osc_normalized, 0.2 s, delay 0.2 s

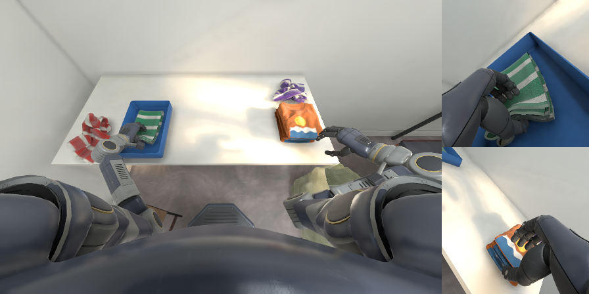R 364 -392 178, 32 19 -93, 81 46 37, 44, tips 15 17 124, 21 76 126, 4 77 126, -13 77 122, -27 79 109. L 498 394 35, 30 0 -95, -95 0 -30, 44, tips 15 -17 124, 21 -76 125, 4 -77 125, -12 -77 122, -27 -79 109. Base. Head 0 62. Camera 97 0 666, 47 0 -88, 0 -100 0

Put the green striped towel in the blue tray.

[0.000, 0.000, 0.000, 0.000, 0.000, 0.000, 0.07, 0.000, 0.000, 0.000, 0.000, 0.000, 0.000, 0.000, 0.000, 0.000, 0.000, 0.000, 0.000, 0.000, 0.000, 0.000, -0.032, 0.000, 0.001, 0.000, 0.051, 0.001, 0.08, 0.000, 0.000, 0.000, 0.000, 0.000, 0.000, 0.000, 0.000, 0.000, 0.000, 0.000, 0.000, 0.000, 0.000, 0.000, 0.000, 0.000, 0.000, 0.000, 0.000]
